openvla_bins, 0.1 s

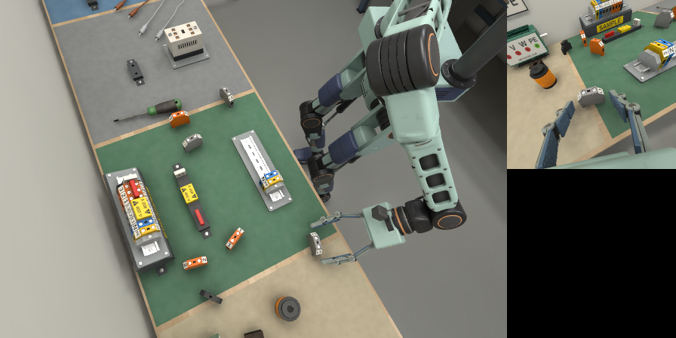R 181 188 772, -81 36 46, -21 -91 35, 80. Base. Camera 803, 9 -39 -92

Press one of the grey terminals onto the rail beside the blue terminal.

128 129 129 128 128 128 147 128 128 128
